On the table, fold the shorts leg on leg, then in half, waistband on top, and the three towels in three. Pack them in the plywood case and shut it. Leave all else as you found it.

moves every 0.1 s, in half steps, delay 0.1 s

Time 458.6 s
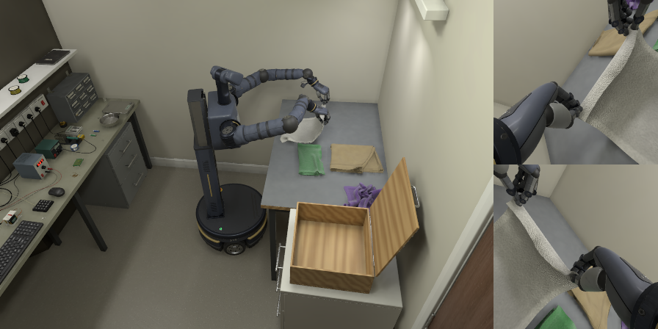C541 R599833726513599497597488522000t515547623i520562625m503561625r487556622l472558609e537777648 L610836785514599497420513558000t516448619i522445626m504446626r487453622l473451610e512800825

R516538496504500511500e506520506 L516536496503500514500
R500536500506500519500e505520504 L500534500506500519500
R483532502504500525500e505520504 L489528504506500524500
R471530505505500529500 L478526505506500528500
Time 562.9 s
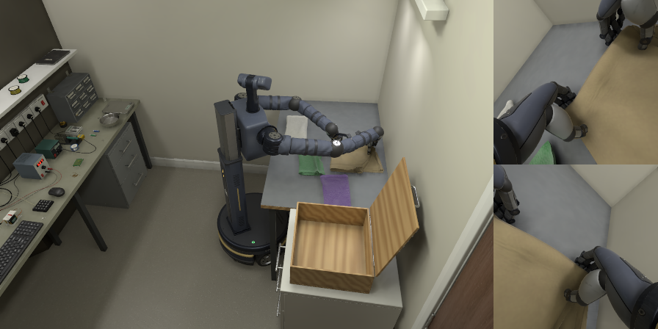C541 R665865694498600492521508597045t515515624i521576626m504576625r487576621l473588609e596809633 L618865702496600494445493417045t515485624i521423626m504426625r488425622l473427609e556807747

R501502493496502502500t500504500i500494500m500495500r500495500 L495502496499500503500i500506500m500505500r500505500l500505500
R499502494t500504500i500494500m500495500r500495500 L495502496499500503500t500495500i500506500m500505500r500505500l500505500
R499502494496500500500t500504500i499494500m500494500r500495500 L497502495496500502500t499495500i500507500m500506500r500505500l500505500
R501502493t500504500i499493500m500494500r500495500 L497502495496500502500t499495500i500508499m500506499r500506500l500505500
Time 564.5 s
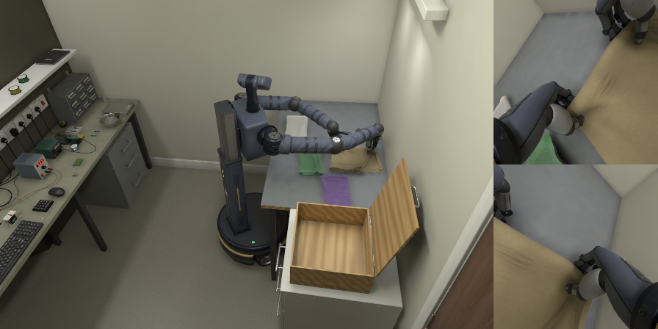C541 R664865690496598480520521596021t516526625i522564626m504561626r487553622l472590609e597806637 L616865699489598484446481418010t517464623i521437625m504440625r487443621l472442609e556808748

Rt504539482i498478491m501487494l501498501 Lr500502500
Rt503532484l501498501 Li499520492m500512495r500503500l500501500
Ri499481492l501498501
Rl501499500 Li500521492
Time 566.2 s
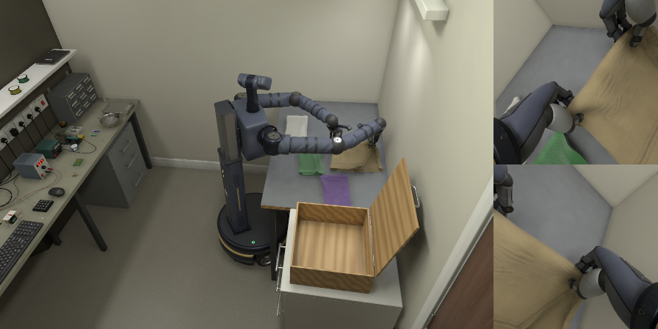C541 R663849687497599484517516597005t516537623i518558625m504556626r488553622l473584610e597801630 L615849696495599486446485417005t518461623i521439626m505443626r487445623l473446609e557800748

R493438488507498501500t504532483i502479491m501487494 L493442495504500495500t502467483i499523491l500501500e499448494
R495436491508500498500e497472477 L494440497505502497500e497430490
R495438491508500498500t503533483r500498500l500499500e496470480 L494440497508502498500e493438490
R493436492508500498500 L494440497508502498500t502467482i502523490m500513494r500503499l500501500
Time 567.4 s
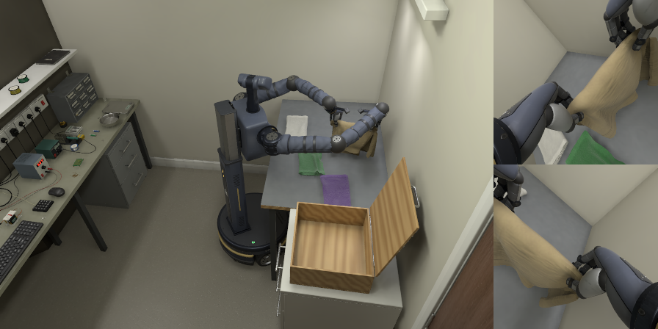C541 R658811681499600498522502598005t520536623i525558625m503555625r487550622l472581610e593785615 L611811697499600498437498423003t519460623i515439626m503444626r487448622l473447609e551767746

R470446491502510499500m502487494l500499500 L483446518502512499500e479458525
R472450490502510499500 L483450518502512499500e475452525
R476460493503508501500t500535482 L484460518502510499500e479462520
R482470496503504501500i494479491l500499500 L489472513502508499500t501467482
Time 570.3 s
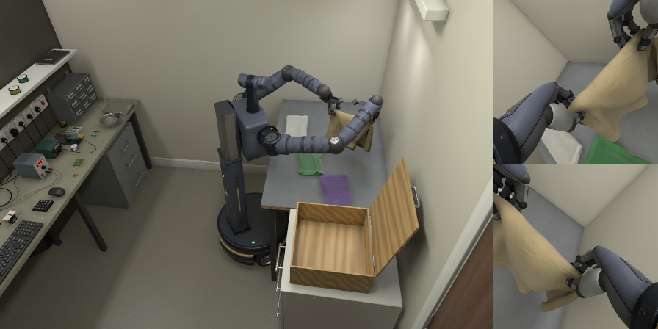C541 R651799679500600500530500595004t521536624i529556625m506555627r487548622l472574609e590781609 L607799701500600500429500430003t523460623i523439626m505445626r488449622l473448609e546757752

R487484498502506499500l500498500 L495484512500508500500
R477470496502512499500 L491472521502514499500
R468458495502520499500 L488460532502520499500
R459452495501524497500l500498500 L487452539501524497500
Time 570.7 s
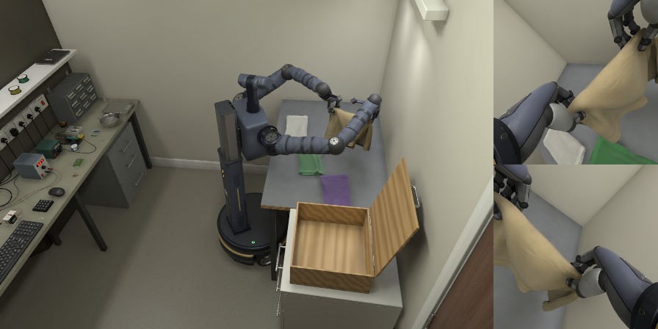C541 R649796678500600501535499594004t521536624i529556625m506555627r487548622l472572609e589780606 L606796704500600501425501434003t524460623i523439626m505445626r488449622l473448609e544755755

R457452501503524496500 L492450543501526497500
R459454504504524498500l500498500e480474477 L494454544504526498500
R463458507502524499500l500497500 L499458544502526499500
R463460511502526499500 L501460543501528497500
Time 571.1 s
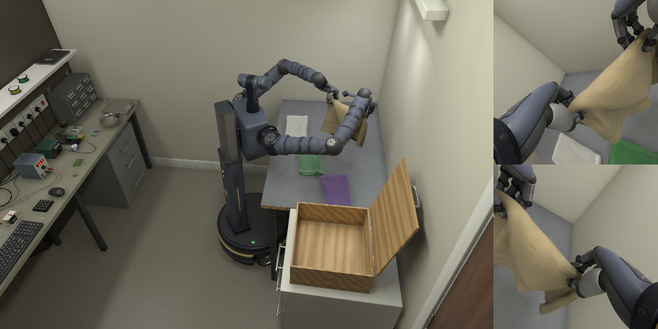C541 R640786678502600502551497586004t520536624i529556625m507555627r487549622l472570610e585776600 L604786712502600502414503449002t524460623i523439626m505445626r488449622l473448609e539752767

R460462515502526499500l501497499 L502462546501528497500m500512494e474498553
R458462518500526500500l501497499 L504464550499528498500e475500550
R459464520500526500500 L507464551499528498500
R463470520499524498500 L508468548500526500500t496467482
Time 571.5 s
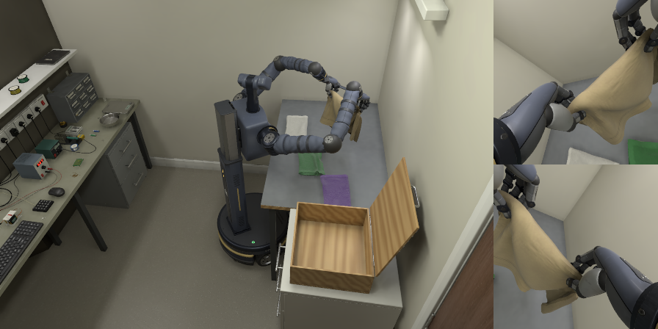C541 R632778681504600503567496574004t520536624i529556625m507555627r487548622l472567609e583770599 L605778722504600502405504468002t525459623i523439626m503446626r488450622l473448609e534752777

R470478516499520498500r500499500 L509476538502520499500
R481484511500512500500 L507486526501514497500
R491492505i490480491 L503492510499506498500r500501500
R497498499500502500500
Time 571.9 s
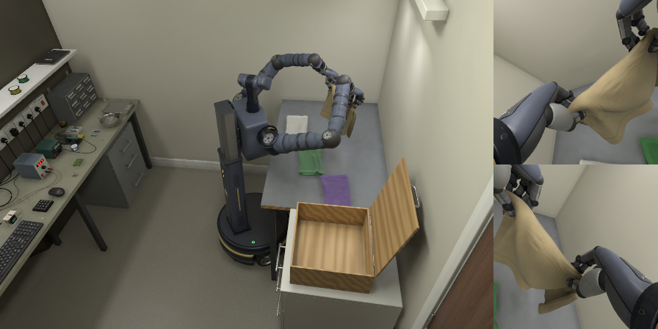C541 R625773685505600502577495563004t520536624i529556625m507555627r487548622l472566609e582765602 L607773731505600502401506484001t525459623i523439626m503446625r488450622l473448609e531754785

R499500498m498484492
Ri492479490
Rt502537480
Ri494477489 B499500497
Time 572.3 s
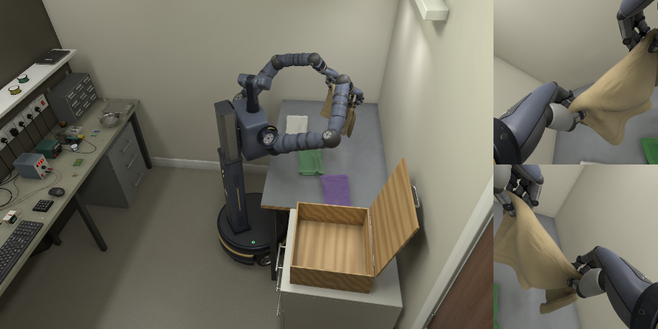C541 R625773685505600502578495563003t518537624i525557626m501553626r487548622l472566609e582765602 L607773731505600502401505484001t525459623i523439626m503446625r488450622l473448609e531754784

Ri498476489l500499500 B498500492
Li497525490 B497500485
B496500480
R498498496l501499500 Lm502511494 B495500475
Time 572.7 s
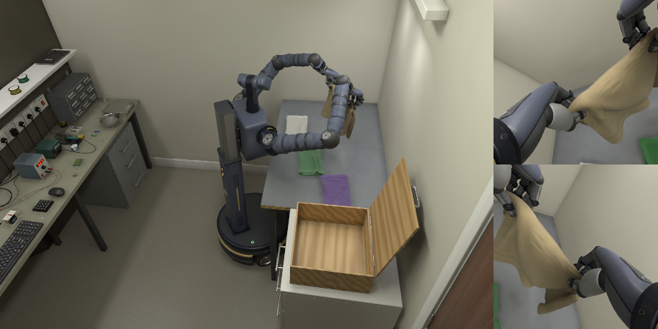C541 R624773682505600501579495561003t517537624i521557626m501553626r487548622l472565609e579765599 L607773728505600502401505486001t525459623i521439626m503447625r488450622l473448609e533754783

R498498496 Li500526489m502511494l500501500 B494500470
Lr500501500 B493500465
Lt496467482 B492500460
R498498496 L499498498 B491500456
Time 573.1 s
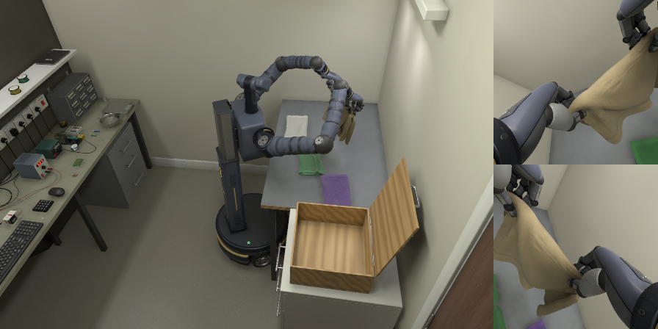C541 R620773665505600501585495553003t517537624i521558626m501553626r487547622l472565609e565765587 L608773713505600501400505496001t527459623i524439627m505447625r488451622l473449609e541754775

Lm500512494 B490500451
B488501447
L497498499 B487501442
Lt494466481 B487501439
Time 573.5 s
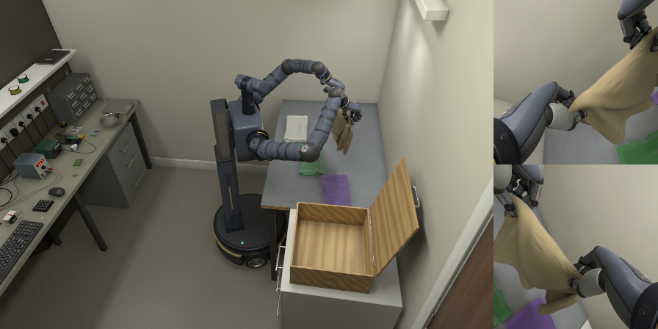C541 R612773642505600500592495540003t517537624i521558626m501553626r487547622l472565609e544765573 L607773692505600500401505511001t527459623i524440627m505447626r488451622l473449609e550754762

L497498499 B487501436
B486501432
B485501429
R497498499 B484501426
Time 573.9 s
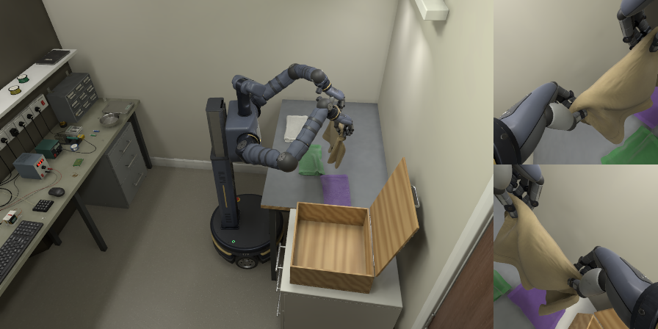C541 R595773615505600499598495521003t517538624i521558626m501553626r487547622l472565609e514765560 L600773664505600499405505531000t528459623i524440627m505448625r488451622l473449609e558754744

B484501423
Ll500501500 B483501420
R497498499 L498498501 B483501418
B483502417
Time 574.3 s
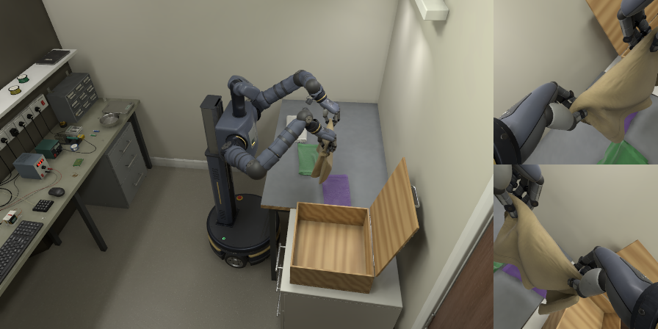C541 R572773591505600498600495500003t517538624i521558626m501553626r487547622l472565609e487765554 L588773638505600498413505550000t528459623i524440627m505448625r488451622l473449609e562754728

B482502415
B482502415
B482502415
B482502414
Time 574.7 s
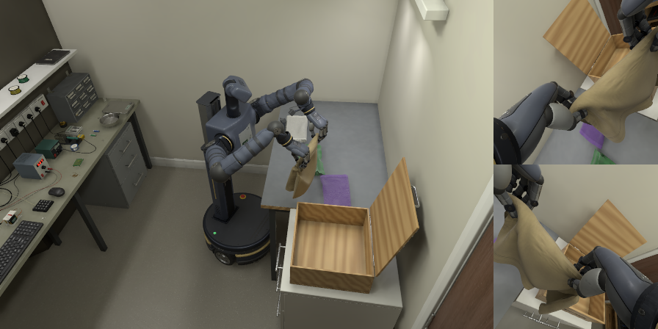C541 R533773566504600497596495472003t517538624i521558626m501553626r487547622l472565609e435765556 L561773607504600497431505572000t529459623i524440626m505448625r488451622l473450609e562754696

B482502414
L499498503500502500500 B482502414
B482502415
L499498503500500500500 B482502416
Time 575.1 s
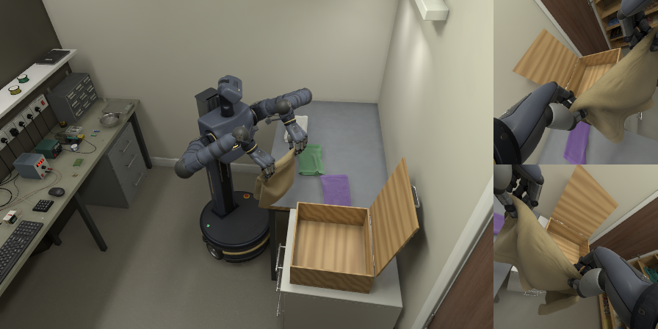C541 R498773555503600496587495451003t517538623i521558626m501553626r487547622l472565609e405765565 L535773588504600496450505586000t529459623i524440626m505449625r488451622l473450609e557754678

Rm504486493 B482502418
B483502419
B484502421
B484502423
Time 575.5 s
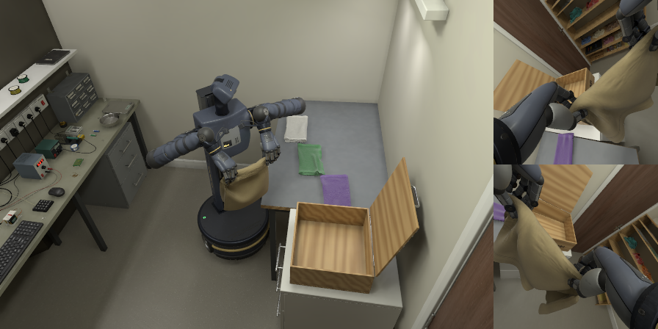C541 R452773552502600495569495428003t517538624i521558626m501553626r487547622l472565609e363765592 L497773574503600495476505597000t529459623i524440626m505449625r488451622l473450609e542754652

B484502425
Ri499475489 B485502428
B486502431
R503498501i499475489 B486502435
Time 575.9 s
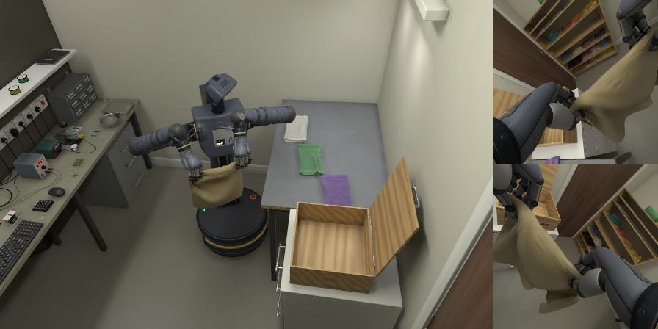C541 R417773560501600495552495414002t517538624i520557626m501553626r487547622l472565609e339765618 L465773571502600495499505600000t529458623i524440626m505449625r488451622l473450609e527754637

Rt504537481 L504500500 B487501438
Rm504486493 B488501442
B489501445
Rt503537480i498474488m504485492 B490501448
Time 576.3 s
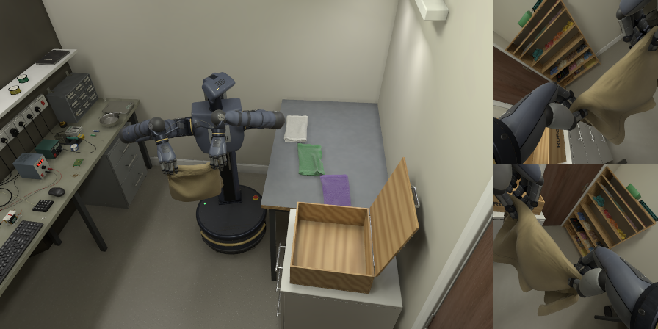C541 R393773570500600495537495407002t517538624i521557627m501553627r487547622l472565609e327765636 L442773573501600495515505599000t530458623i524440626m505450625r488451622l473450609e516754629

B491501453
Rm502484492 L503498501 B492501458
R503500501t501538480 B492501463
B493501468
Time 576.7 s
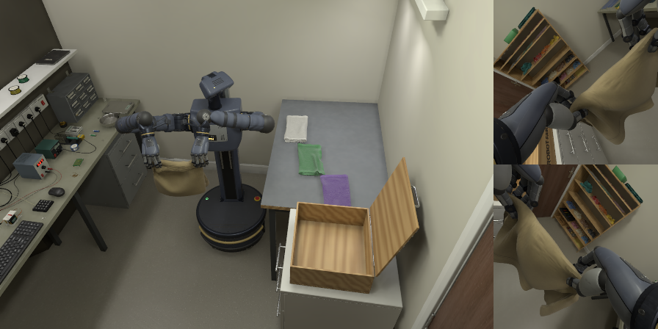C541 R371773584499600495522495403003t519538624i522557627m504554627r487547622l472565609e316765661 L421773579500600495530505595000t530458622i524440626m505450624r488451622l473450609e502754622

R503498501 B495501473
Rt502538479i497473488 B496501478
Rm504485492 B497501482
R502500499 L504500498 B498501488
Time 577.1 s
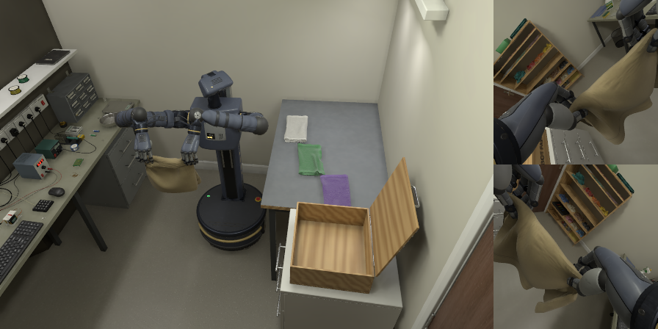C541 R363773591499600495515495401002t519538624i522558627m501552627r487547622l472565609e314765670 L412773583499600495537505593000t530458622i524440626m505450624r488451622l473450609e496754620

B499501493
B502501497
R502498499 B508501499
B516501498
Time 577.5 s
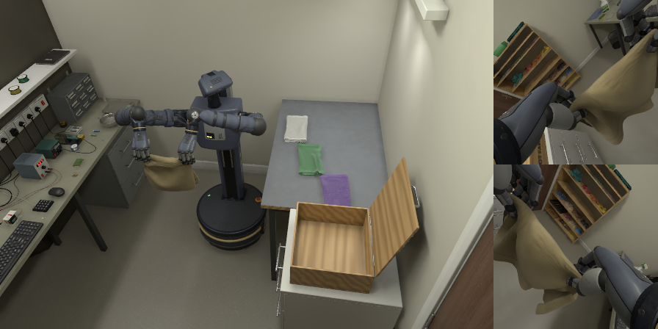C541 R361773592499600495513495401002t520538624i522558627m506552627r487547622l472565609e313765671 L409773583499600494538505592000t530458622i524440626m505450624r488451622l473450609e495754619

B524501495
B533501492
B541500490
B547500489
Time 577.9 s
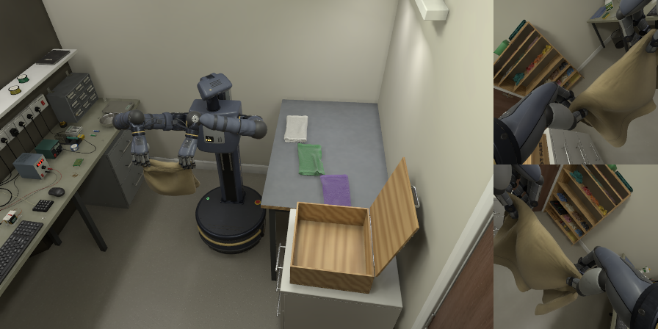C541 R361773582499600495515495401002t520538624i522558627m506552627r487547622l472565609e312765661 L410773574499600494537506593000t530458622i524440626m505450624r488451622l473450609e495754611

B553499489
B558499490
B563498491
B566498493
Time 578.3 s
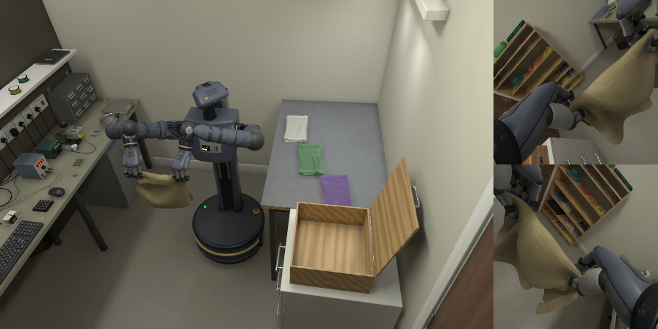C541 R356773560499600495514495401002t520538624i522558627m506552627r487547622l472565609e308765640 L405773552499600494538505592000t530458622i524440626m505450624r488451622l473450609e490754588

B569498494
B570498496
B571498497
B570498498
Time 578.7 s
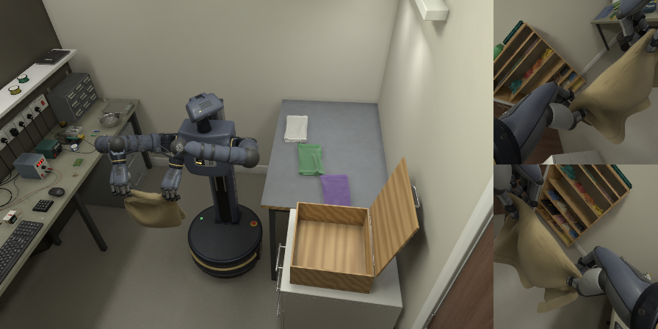C541 R349773532499600495513495401002t520538624i522558627m506552627r487547622l472565609e302765612 L398773523499600495539505592000t530458622i524440626m505450624r488451622l473450609e483754558

B569498500
B566498501
B562499502
B557499503
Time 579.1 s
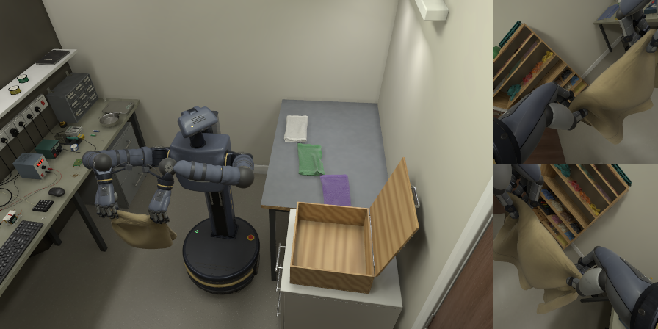C541 R342773503499600495512495401002t520538624i522558627m506552627r487547622l472565609e296765584 L391773493499600495540505592000t530458622i524440626m505450624r488451622l473450609e477754529

B552499502
B546499502
B539499502
B531499502
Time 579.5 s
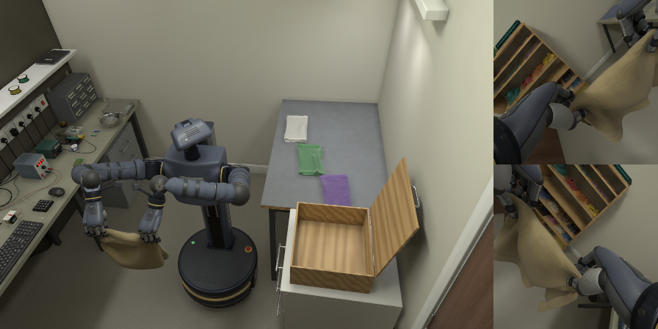C541 R338773480499600495512495401002t520538624i522558627m506552627r487547622l472565609e291765561 L386773471499600495540505592000t530458622i524440626m505450624r488451622l473450609e472754506

B523499502
B514499502
B506499502
hold
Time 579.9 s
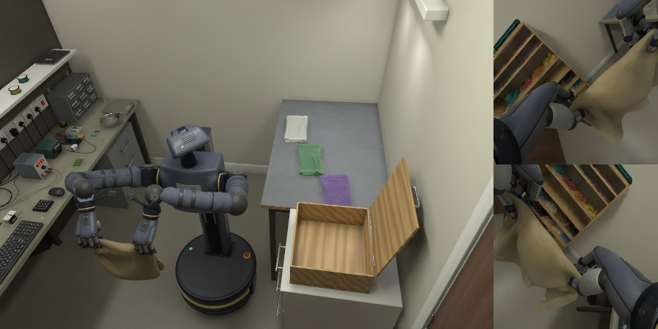C541 R336773469499600495512495401002t520538624i522558627m506552627r487547622l472565609e289765550 L385773460499600495540505592000t530458622i524440626m505450624r488451622l473450609e471754496

hold
hold
hold
hold
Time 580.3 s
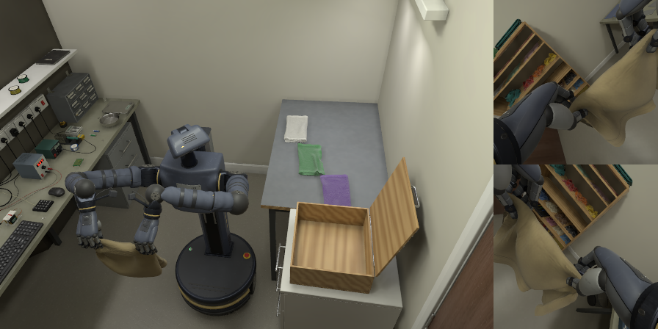C541 R337773470499600495512495401002t520538624i522558627m506552627r487547622l472565609e289765550 L385773460499600495539505592000t530458622i524440626m505450624r488451622l473450609e471754496

hold
hold
B500500500
hold
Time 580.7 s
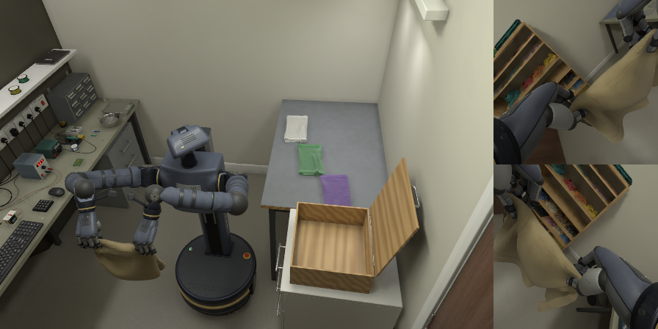C541 R336773470499600495512495401002t520538624i522558627m506552627r487547622l472565609e289765550 L385773460499600495539505592000t530458622i524440626m505450624r488451622l473450609e471754496

hold
hold
hold
hold
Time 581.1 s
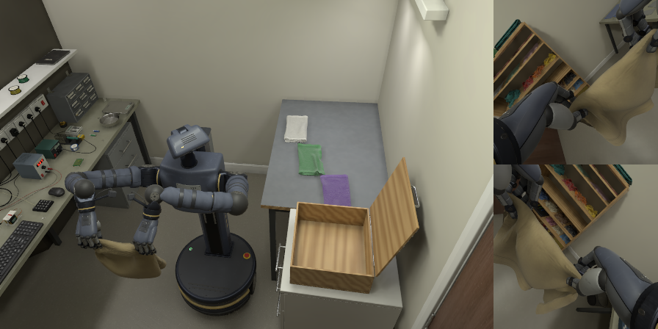C541 R336773469499600495512495401002t520538624i522558627m506552627r487547622l472565609e289765550 L385773460499600495539505592000t530458622i524440626m505450624r488451622l473450609e471754496

hold
hold
hold
hold
